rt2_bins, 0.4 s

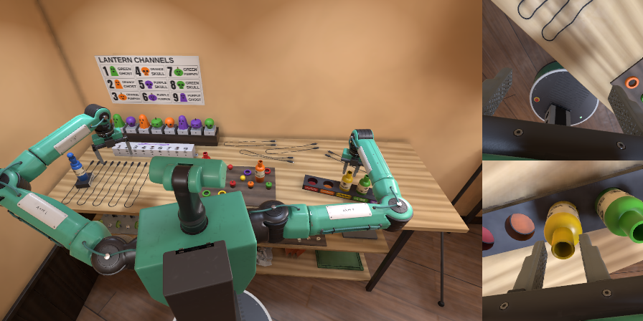R 356 -742 144, 0 1 -100, -60 -80 0, 37. L 558 308 303, 0 0 -100, 29 -96 0, 110. Base. Camera -415 -48 1010, 74 -15 -65, -22 -97 -2

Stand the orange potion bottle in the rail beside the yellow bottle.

0 141 157 169 127 128 132 169 128 128 128 128 128 128 0 128 128 128
